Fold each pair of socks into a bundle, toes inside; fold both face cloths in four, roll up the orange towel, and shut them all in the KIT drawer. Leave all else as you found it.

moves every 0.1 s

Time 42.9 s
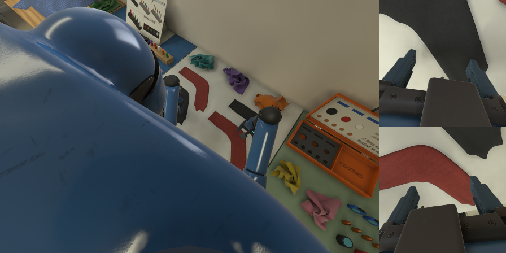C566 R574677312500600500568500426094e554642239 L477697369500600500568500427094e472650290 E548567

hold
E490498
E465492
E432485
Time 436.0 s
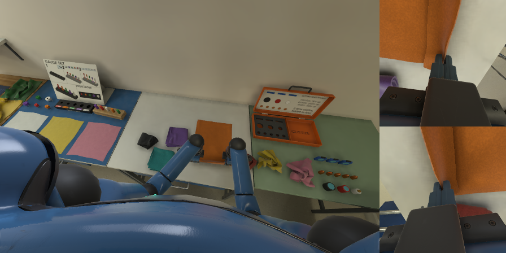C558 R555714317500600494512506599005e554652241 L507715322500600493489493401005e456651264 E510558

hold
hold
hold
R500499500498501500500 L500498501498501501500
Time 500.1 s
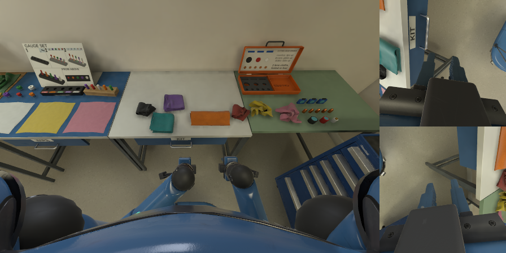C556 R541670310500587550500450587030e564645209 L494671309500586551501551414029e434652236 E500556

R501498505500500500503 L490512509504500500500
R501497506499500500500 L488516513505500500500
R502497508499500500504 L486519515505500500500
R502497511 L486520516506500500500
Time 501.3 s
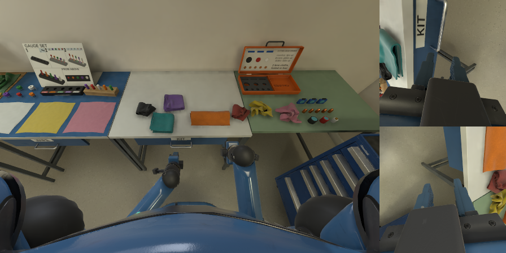C556 R545667327499588548500452588040e555651228 L479695330500570572500572430032e430649225 E500556

R504499519499500500504 L496516516506500500500
R504499519 L498516516505500500500
R505499520499500500506 L499515516505500500500
R506499522498500500500 L500515516504500500500
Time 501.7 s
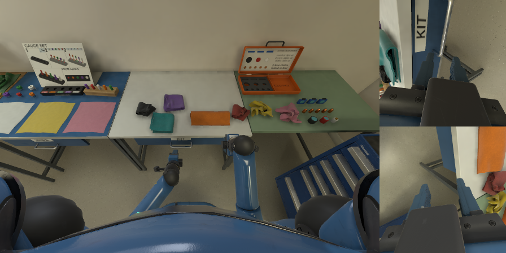C556 R547666335499589546500454589050e554653238 L478702337500563577500577437032e433650227 E500556

R506499524498500499506 L500515515504500500500
R506500526498500499500 L500514515504500500500
R506500526499500500503 L500513514503500500500
R506499522499500500500 L500510512502500500500
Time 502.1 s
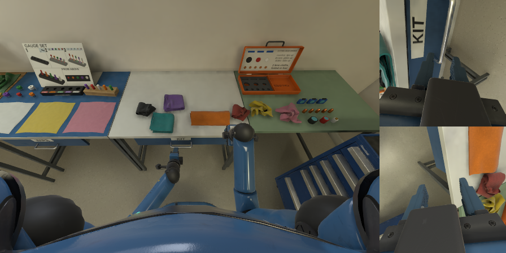C556 R549667347500590544499456590059e553653251 L478709344500559581500581441032e437652231 E500556

R505499518499500500500 L500508509502500500500
R503500512 L500505505
R502500507 L500503503
hold
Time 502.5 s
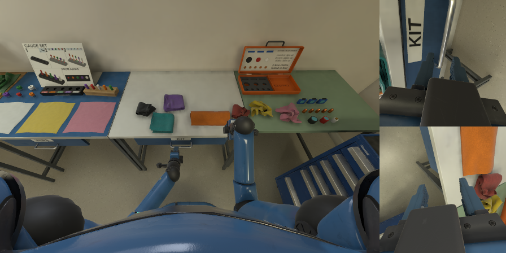C556 R551667352500590543499457590059e553652257 L478711347500558582500582442032e439652233 E500556

hold
hold
hold
L500502503
L500504506
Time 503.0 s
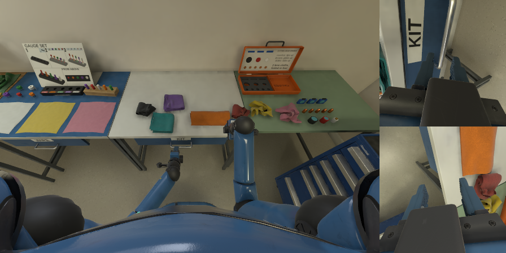C556 R551666353500590543499457590059e553652257 L478711347500558582500582442032e439652234 E500556

L500506509
L500507511500500500497
L500508512
L500509512
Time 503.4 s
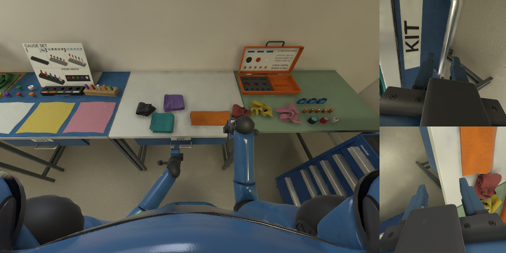C556 R551666353500590543499457590059e553652257 L478715352500558582500582442032e442653238 E500556

L500509512500500500496
L500508512
L500506510
L500504507
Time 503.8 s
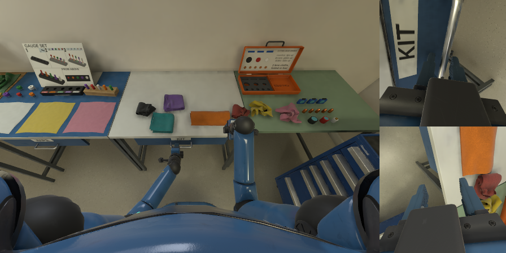C556 R551667353500590543499457590059e553652257 L477719357500558582500582442028e445653243 E500556

L500502503
hold
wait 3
L500500500500500500496
hold
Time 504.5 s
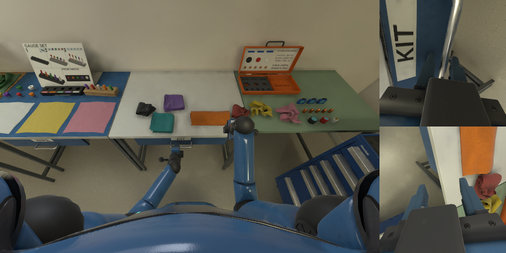C556 R551667353500590543499457590059e553652257 L477719358500558582500582442028e445653244 E500556

L500499500500500500495
hold
L500500500500500500495
hold
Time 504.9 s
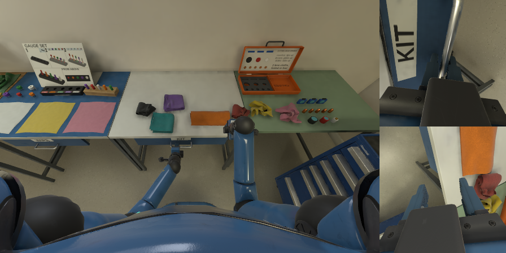C556 R551666353500590543499457590059e553652257 L477719358500558582500582442018e445653244 E500556

hold
hold
L500500500500500500495
hold
L500499500500500500497
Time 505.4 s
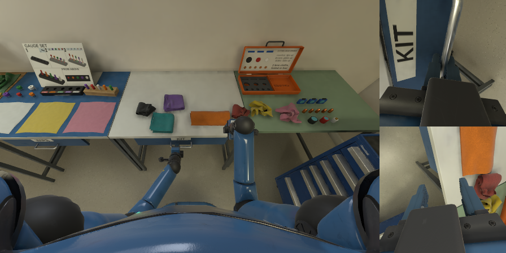C556 R551666353500590543499457590059e553652257 L477719358500558582500582442013e445653245 E500556

hold
hold
hold
L500499500501500501497
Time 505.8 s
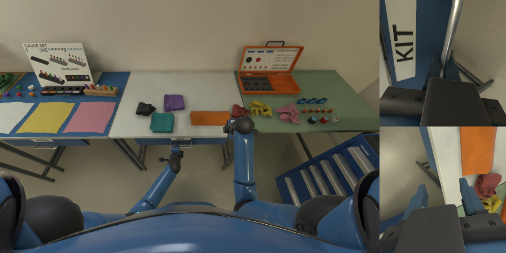C556 R551666353500590543499457590059e553652257 L477719358500558582501582442012e445653244 E500556

L500499500501500501497
L500499500500500500497
L500499500500500500497
L500499500500501501497
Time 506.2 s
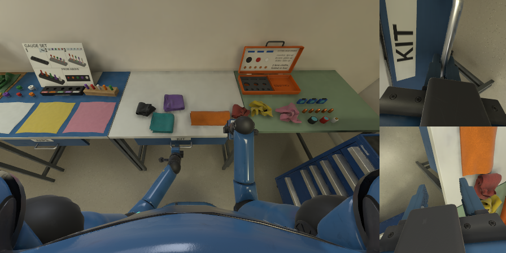C556 R551667353500590543499457590059e553652257 L477719358499557582501582443012e445653244 E500556

L500499500500501501497
L500499500500500501505
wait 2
L500499499
L500499498
L500499496
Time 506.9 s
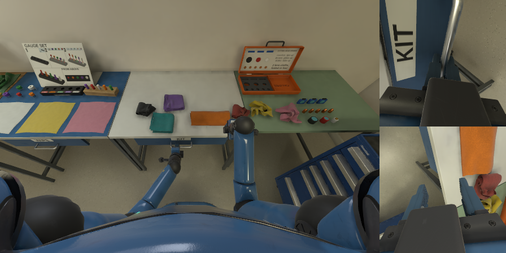C556 R551667352500590543499457590059e553652257 L478719358500557582501582443012e445653244 E500556

L500499493
L500499489
R500499499 L500499487
L500499486
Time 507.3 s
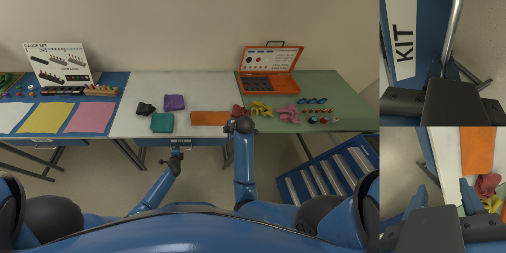C556 R551667353500590543499457590059e553652257 L478719354499557582501582443012e444653242 E500556

L500499484
L500499482
L500499481
L500499482499501500500
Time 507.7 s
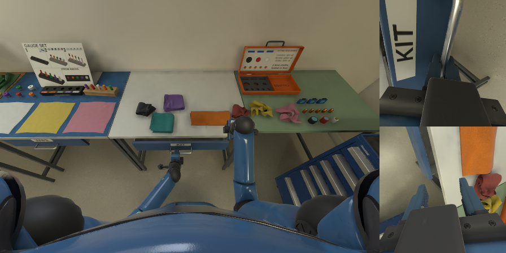C556 R551667352500590543499457590059e553652257 L478719346499558582501582442012e441652236 E500556

L500499481
L500499481499501501500
L499499481498501501500
L499499482
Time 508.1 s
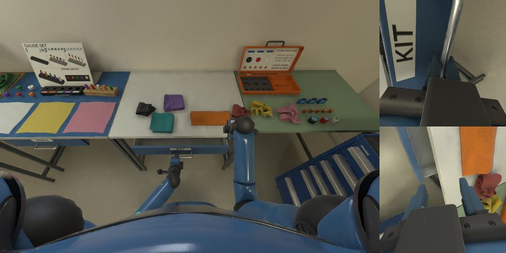C556 R551667352500590543499457590059e553652257 L478719339500560580501580440012e437652232 E500556

L499499481499500501500
L499499481499500501500
L499499481498501501500
L499499481498501501500
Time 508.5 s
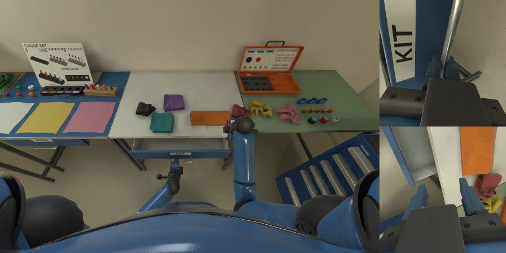C556 R551667353500590543499457590059e553652257 L478719331500561579501579439012e433651228 E500556

L499499480498500501500
L499499480497500501500
L499499481496500501500
L498499481497500501500
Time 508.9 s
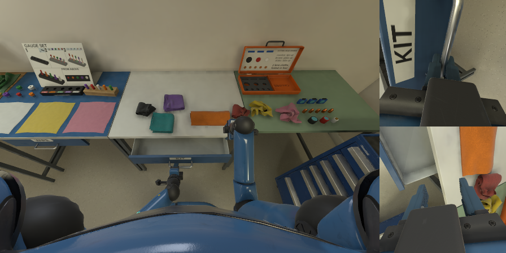C556 R551667353500590543499457590059e553652257 L478720323500564577501577436012e428649225 E500556

L498499480497501501500
L498499480496501501500
L498499481496500501500
L498499482496500502500
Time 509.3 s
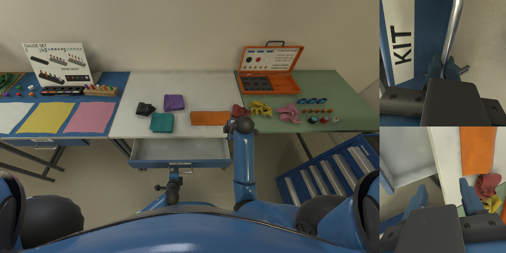C556 R551667353500590543499457590059e552652257 L478720315500568573502573432012e423648224 E500556

L498499483497500502500
L498499485497500501500
L498499488
L498499490498500501500
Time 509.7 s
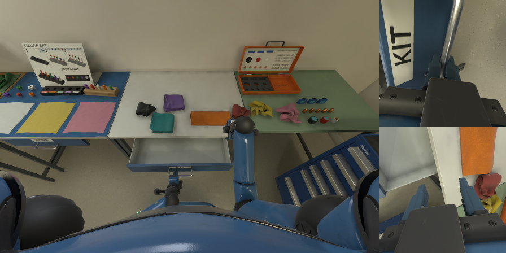C556 R551667353500590543499457590059e552652257 L478720310500571571502571429012e419647224 E500556

L498499491
L498499493
L498499495499501501500
hold
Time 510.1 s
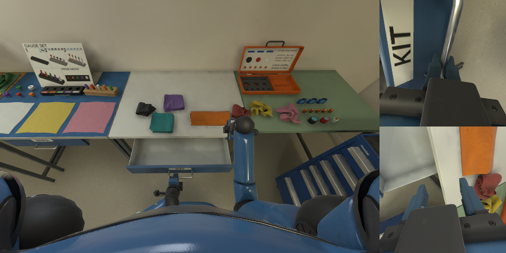C556 R551667353500590543499457590059e552652257 L478720308500572570501570428012e417646224 E500556

hold
L498499497499500501500
L498499496498500501500
L498499493496500501500
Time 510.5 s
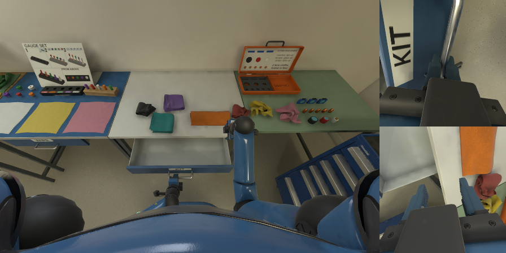C556 R551667353500590543499457590059e553652257 L478720307500573568502568427012e417646224 E500556

L498499491495500501500
L498499489494500502500
L498500488493500502500
L498500488493501501500
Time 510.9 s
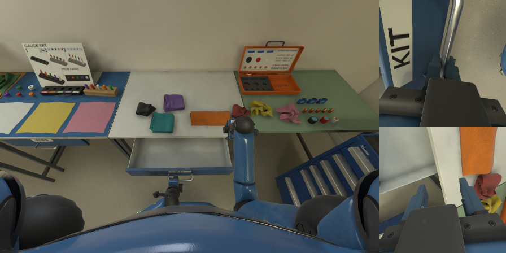C556 R551667353500590543499457590059e553652257 L478720303500579561502561421012e417646224 E500556

L498500488493501501500
L498500488493500501500
L498500488493500502500
L498500488493501502500
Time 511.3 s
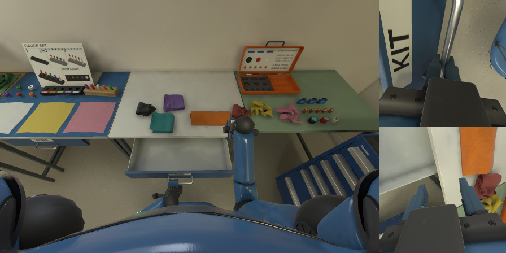C556 R551667353500590543499457590059e553652257 L478720298500585553502553415012e416646223 E500556

L498500488493501501500
L498500488493501501500
L498500488493501502500
L498500489493501502500
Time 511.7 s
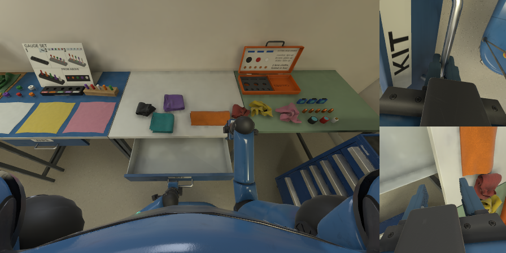C556 R551667353500590543499457590059e552652257 L478720294501590545502545410012e416645222 E500556

L498500490494501502500
L498500492495501501500
L498500495
L497500497
